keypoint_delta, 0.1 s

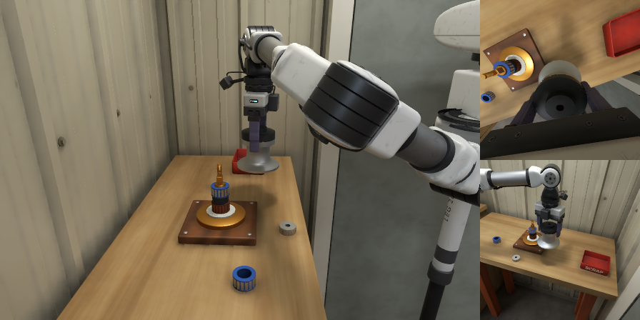R 40 238 755, -1 100 0, 24 0 97, 79. Camera 1249, 0 35 94, 100 1 0

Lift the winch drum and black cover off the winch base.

R523530531503500511499500491
